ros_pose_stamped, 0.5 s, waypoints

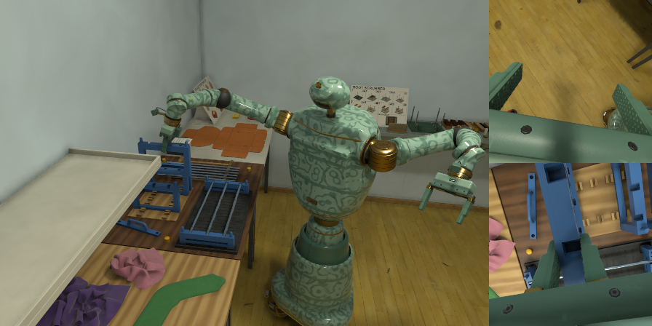R 583 -483 338, 18 -25 -95, -81 -59 0, 24. L 243 526 343, 63 0 -78, -18 -97 -15, 110. Base. Camera 1374 756 1004, -64 -62 -46, -70 71 2
right_pose: {position: {x: 0.5830, y: -0.4832, z: 0.3377}, orientation: {x: 0.880, y: -0.449, z: 0.140, w: 0.073}}
right_gripper: {position: 0.0238}
left_pose: {position: {x: 0.2433, y: 0.5257, z: 0.3427}, orientation: {x: -0.936, y: 0.111, z: -0.332, w: 0.041}}
left_gripper: {position: 0.1100}
base: {forward: 0.0000, left: 0.0000, turn_left: 0.000}

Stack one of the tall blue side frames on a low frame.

right_pose: {position: {x: 0.6010, y: -0.2991, z: 0.2835}, orientation: {x: 0.880, y: -0.448, z: 0.139, w: 0.071}}
right_gripper: {position: 0.0000}
left_pose: {position: {x: 0.2432, y: 0.5260, z: 0.3426}, orientation: {x: -0.936, y: 0.111, z: -0.333, w: 0.040}}
